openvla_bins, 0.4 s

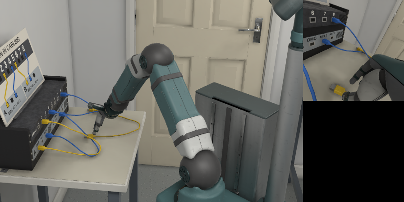R -225 113 1827, -42 82 39, -4 -44 90, 11, tips 15 28 124, 15 66 125, 6 44 74. Base. Camera 949, 1 -90 -44

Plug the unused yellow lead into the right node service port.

114 142 136 128 121 120 31 128 128 128 128 128 128 128 128 128 128 128 128
